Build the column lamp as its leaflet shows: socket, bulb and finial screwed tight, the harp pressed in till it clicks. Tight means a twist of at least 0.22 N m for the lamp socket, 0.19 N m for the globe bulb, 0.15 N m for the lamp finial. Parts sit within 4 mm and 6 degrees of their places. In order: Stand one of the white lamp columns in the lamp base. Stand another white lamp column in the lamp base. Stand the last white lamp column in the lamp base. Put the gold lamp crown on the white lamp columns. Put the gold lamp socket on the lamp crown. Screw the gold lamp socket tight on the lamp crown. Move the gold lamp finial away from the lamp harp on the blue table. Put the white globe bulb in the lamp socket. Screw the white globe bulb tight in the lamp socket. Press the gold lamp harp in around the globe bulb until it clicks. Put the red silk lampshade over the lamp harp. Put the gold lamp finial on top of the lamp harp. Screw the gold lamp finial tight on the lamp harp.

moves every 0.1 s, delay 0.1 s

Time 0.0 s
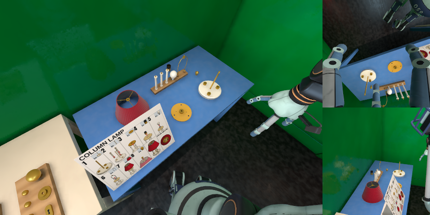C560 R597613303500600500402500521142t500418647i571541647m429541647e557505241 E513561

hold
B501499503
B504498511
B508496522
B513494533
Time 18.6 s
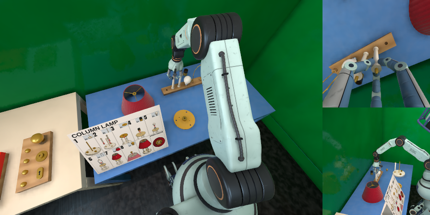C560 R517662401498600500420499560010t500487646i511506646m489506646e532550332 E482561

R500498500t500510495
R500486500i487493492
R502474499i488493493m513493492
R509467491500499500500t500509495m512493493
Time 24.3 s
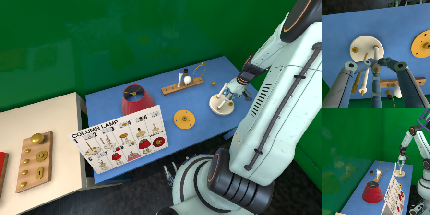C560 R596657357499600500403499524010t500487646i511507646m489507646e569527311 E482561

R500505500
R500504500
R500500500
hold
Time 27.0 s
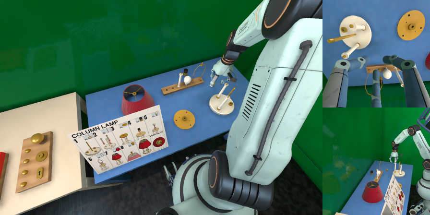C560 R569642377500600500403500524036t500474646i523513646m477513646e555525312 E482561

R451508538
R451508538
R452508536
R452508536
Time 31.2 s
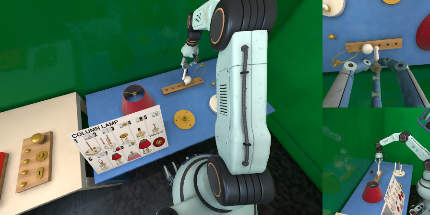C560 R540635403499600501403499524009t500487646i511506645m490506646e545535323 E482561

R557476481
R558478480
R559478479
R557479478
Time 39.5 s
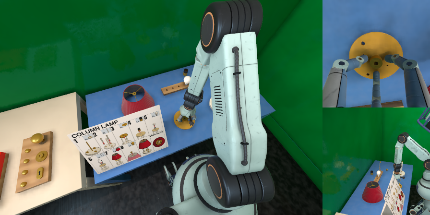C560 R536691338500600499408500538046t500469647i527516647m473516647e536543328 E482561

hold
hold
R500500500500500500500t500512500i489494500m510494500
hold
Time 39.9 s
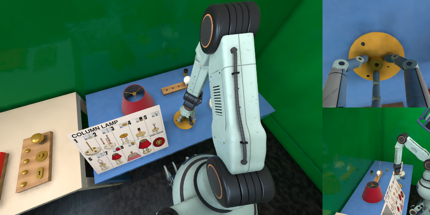C560 R536691339500600499408500538041t500472647i525515647m475515647e536543328 E482561

Rt500508500i492495500m508495500
Rt500506497i492495496m508495496
Rt500514493i482489489m517490490
Rt500515492i481488488m518490489
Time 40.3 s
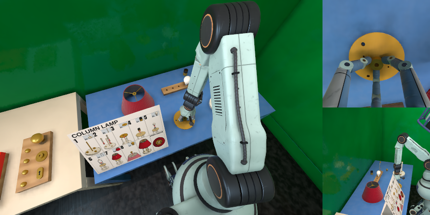C560 R536692338500600499408500538026t500479646i518511647m482510646e536543328 E482561

hold
Rt500515492m518490490
Ri482488489
hold
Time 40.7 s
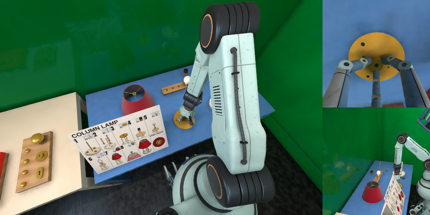C560 R536692339500600499408500538025t500479646i518511646m482510646e536543328 E482561

hold
R501493501
R503486502499499500500
R505484502
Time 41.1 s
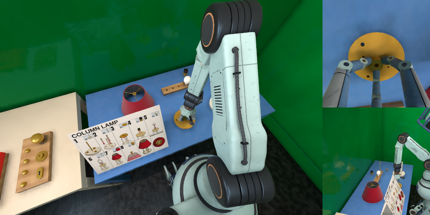C560 R537689339499600499407500538025t500479646i518511646m483510646e537541326 E482561

R506483502499499499500t500518492i479487487m520487488
R515473507500497499500t500520490i476485484m523486485
R526463511500495500500t500522489i474484482m525485483
R534456514500492500500
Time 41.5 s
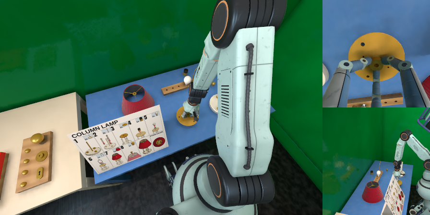C560 R543677342500600499406501534025t500479646i518510646m483510645e542531319 E482561

R536454516500490500500
R537453517500489500500
R537453517500488500500
R538453516500487499500
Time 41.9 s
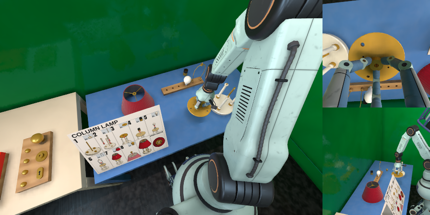C560 R559657349500600499402500518025t500480646i518510646m483510645e551520306 E482561

R537454516499486499500
R541459519499484500500
R547467521500483500500
R552479522500482500500
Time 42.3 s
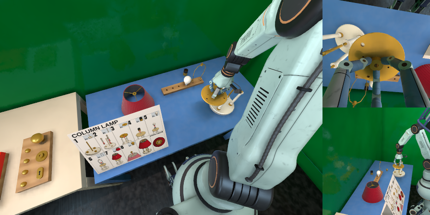C560 R577640357500600499400500495025t500480646i518510646m483510645e556516300 E482561

R554488523500482499500
R550495521500485499500
R544500518500488500500m525484483
R533505514500492500500
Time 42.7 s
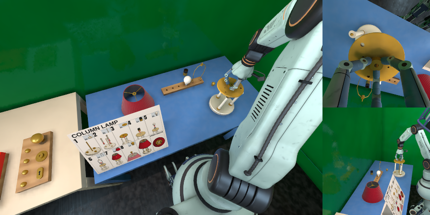C560 R598636366500600498404499472025t500480646i518510646m483510645e566522306 E482561

R521509509501496499500
R510507504
R503503501
hold
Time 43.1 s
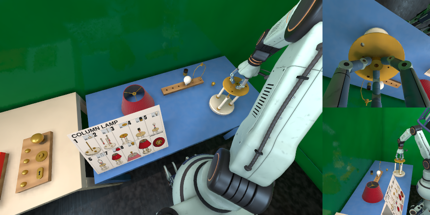C560 R604639369500600499405500469025t500480646i518510646m483510645e570525309 E482561

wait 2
R500500500
R500502498501500499500
R500504497
R499505497501501500500i475484483m524483483
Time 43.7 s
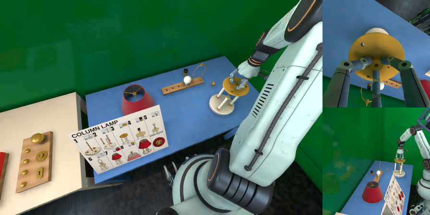C560 R604640369501600500405501469025t500480646i518510646m483510645e569525309 E482561

R500505499
R500505500
R500505500
R500505500
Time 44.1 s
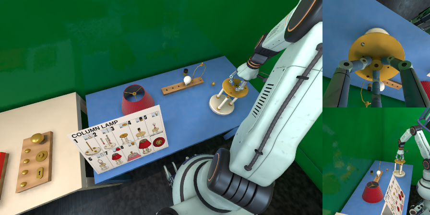C560 R604643368501600501405501469025t500479646i518510646m482510645e570526310 E482561

R500505500
R500505500
R500505500
R499505500
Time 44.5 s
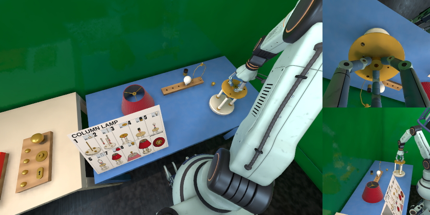C560 R604645368501600501405501469025t500479646i518510646m482510645e570527311 E482561

R499505500
R500506499
R500506500
R500505500
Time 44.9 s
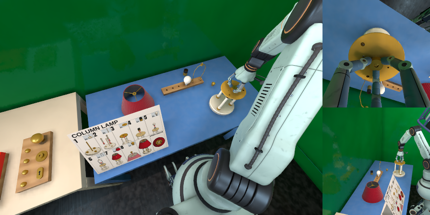C560 R604648368501600501405501469025t500479646i518510646m482510645e571528312 E482561

R500505500
R500505500
R500504500
R500502500t500522488i476483483
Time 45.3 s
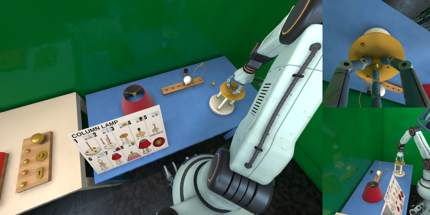C560 R604650368501600501405501469025t500479646i518510646m482510645e571529313 E482561

hold
hold
R500500500
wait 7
Rt500519491i479485487m521486487
R500502500500499500500t500508497i491493496m509494496
R500501500t500499500i501500500m499500500
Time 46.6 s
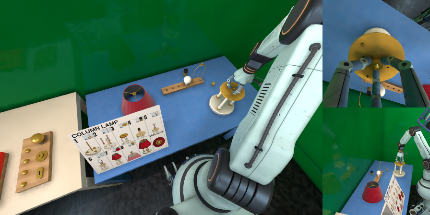C560 R604650368501600501405501469025t500479646i518510646m482510645e571529313 E482561

R500500500t500497500i502501500m498501500
Rt500496500i504502500m496502500
Rt500492500i507504500m493505500
Ri508505500m493505500
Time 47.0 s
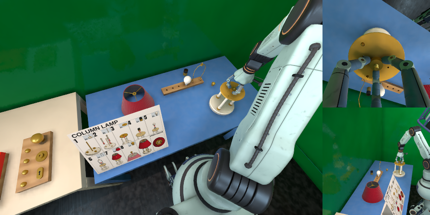C560 R604650368501600501405501469035t500473646i522512646m478512646e571529313 E482561

Ri508505501m495503501
R500498500i506504501
R500487500i505503501
R500476500i501500500
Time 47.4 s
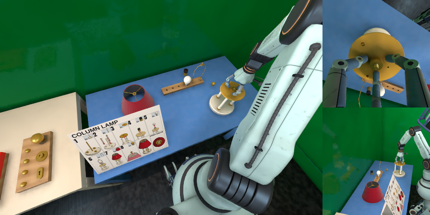C560 R604648368501600501405501469048t500469646i530517647m473515647e571528312 E482561

R500474500i498499500
R500479500i497498500
R500488500
hold
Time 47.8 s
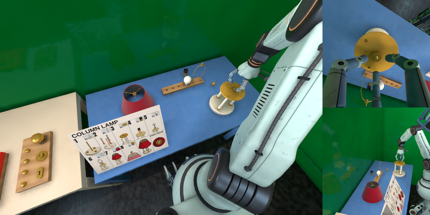C560 R604639368501600501405501469047t500469646i528516647m473515647e569524308 E482561

hold
hold
B501498500
B503493500
B507486501
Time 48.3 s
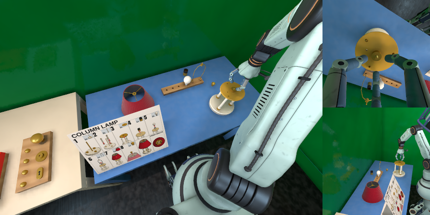C560 R604638368501600501405501469047t500469646i527516647m473515647e570524308 E482561

B510478502
B513473502
B515469502
B516468502
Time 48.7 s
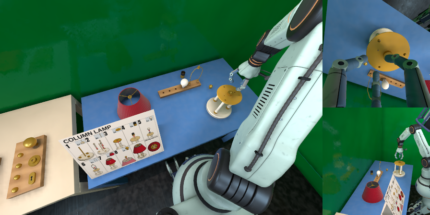C560 R604639368501600501405501469047t500469646i527516647m473515647e569524308 E482561

B516468502
B515469501
B512473501
B510479501
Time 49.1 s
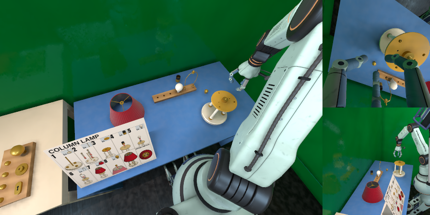C560 R604639368501600501405501469047t500469646i527516647m473515647e569524307 E482561

B507486501
B503493501
hold
hold
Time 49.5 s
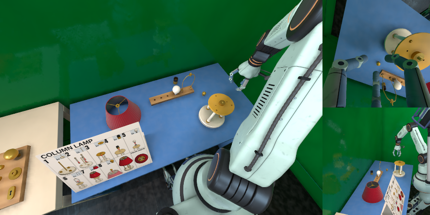C560 R604639368501600501405501469046t500469646i527516647m473515647e569524308 E482561

hold
hold
hold
hold
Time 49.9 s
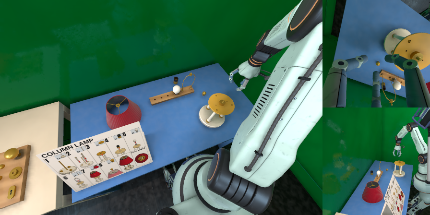C560 R604639368501600501405501469046t500469646i527516647m473515647e569524308 E482561

hold
R488500508500499500500t500498500i501501500m499501500
R476500516500498500500
R464500524500496500500
R457500528500495500500
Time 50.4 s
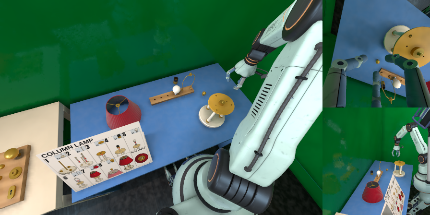C560 R597639373501600501406501467049t500467646i528516647m472516647e565525310 E482561

R452500532500494501500
R449500534500493501500
R448501534500493501500
R449501534500492501500
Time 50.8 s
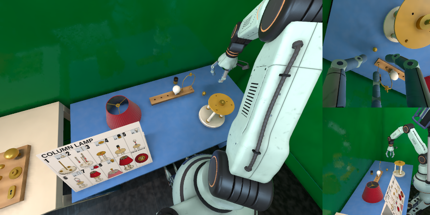C560 R575639386501600500409501458049t500467646i528516647m472516647e556530317 E482561

R449500534500492501500
R448500534501492501500
R449500534501492501500
R449501534500492501500
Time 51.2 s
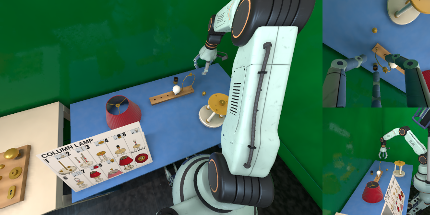C560 R553639400500600500415500447049t500467646i528516647m472516647e547538325 E482561

R450504533500493501500
R452509532501494501500
R458524528501495501500
R468541522501497501500
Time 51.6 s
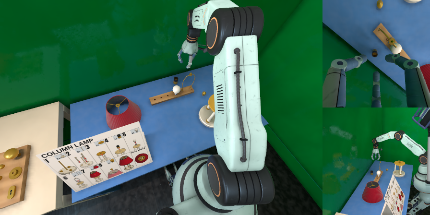C560 R531641414500600500421500439049t500467646i528516647m472516647e539553334 E482561

R481554513
R493558505
R500555500
R501548499
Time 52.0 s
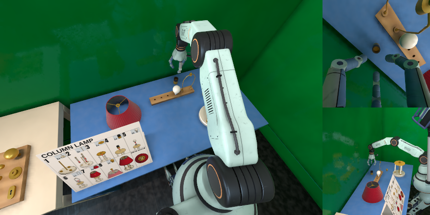C560 R524664419499600500422499437049t500467646i528516647m472516647e536569341 E482561

R501535500
R500526500
R500513500
hold
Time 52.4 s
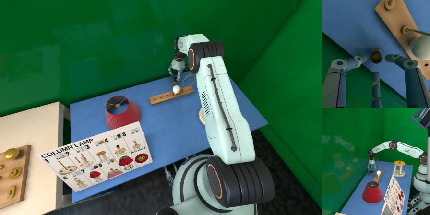C560 R524678419499600500422499437049t500467646i528516647m472516647e535576342 E482561

hold
hold
hold
R500509499
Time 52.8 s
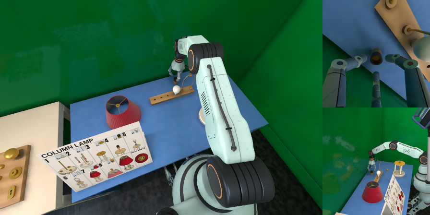C560 R524679419499600500422499437049t500467646i528516647m472516647e535576342 E482561

R500518499
R500520500
R500516500
R500509500
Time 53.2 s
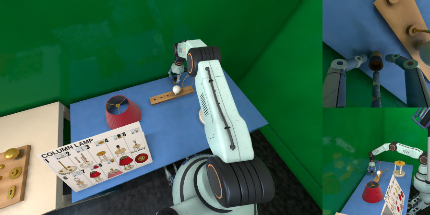C560 R524686419499600500422499437049t500467646i528516647m472516647e535581343 E482561

hold
R500501500
hold
hold
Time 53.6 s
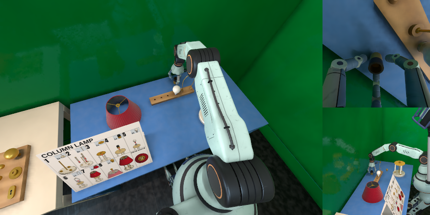C560 R524687419499600500422499437049t500467646i528516647m472516647e535582344 E482561

hold
Rt500511500i490494500m511494500
hold
Rt500511500i491495500m506496500
Rt500503499i495497498m505497498
